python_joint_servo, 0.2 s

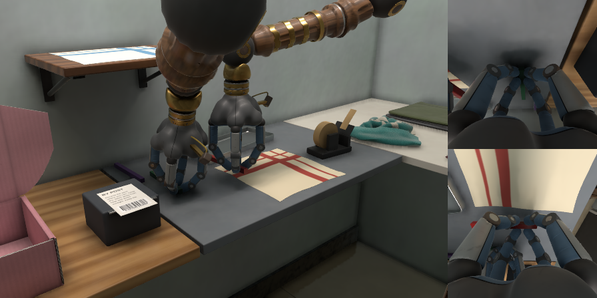R joints -2 40 -86 72 41 -79 -62, 487 197 57, 0 0 -100, -75 66 0, 19, tips 0 -21 178, 19 -2 178, -1 18 178, -18 1 178. L joints -92 -41 59 96 27 -62 -14, 547 340 22, 26 -1 -97, -66 73 -18, 15, tips 0 18 178, 20 -2 178, 1 -17 177, -15 2 176. Torso joints 612. Base. Camera -232 771 432, 75 -56 -34, -60 -80 -1
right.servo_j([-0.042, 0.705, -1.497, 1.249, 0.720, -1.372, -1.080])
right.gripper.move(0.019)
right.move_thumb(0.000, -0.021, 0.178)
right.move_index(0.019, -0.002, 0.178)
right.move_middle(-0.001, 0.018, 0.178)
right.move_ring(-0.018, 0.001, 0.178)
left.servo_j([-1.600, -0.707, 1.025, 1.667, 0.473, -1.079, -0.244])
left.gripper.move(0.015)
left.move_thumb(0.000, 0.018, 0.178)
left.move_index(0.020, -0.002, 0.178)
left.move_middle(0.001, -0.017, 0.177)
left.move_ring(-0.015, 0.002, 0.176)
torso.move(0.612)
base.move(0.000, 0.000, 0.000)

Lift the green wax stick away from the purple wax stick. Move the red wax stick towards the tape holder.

right.servo_j([-0.026, 0.688, -1.484, 1.259, 0.701, -1.384, -1.008])
right.gripper.move(0.004)
right.move_thumb(0.000, -0.014, 0.175)
right.move_index(0.009, 0.002, 0.173)
right.move_middle(0.002, 0.009, 0.173)
right.move_ring(-0.008, -0.003, 0.173)
left.servo_j([-1.595, -0.712, 1.020, 1.674, 0.489, -1.092, -0.248])
left.gripper.move(0.000)
left.move_thumb(0.000, 0.011, 0.174)
left.move_index(0.009, 0.005, 0.172)
left.move_middle(-0.001, -0.010, 0.173)
left.move_ring(-0.010, -0.004, 0.173)
